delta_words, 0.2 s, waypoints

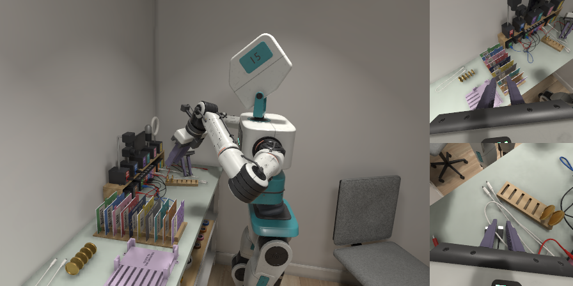R -133 742 1754, 23 88 -41, -87 0 -49, 26. L -137 398 1053, -47 82 33, 58 0 81, 30. Base. Camera 767, 2 29 96, 100 -5 0

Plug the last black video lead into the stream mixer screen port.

R down 4 L right 0 B500500500
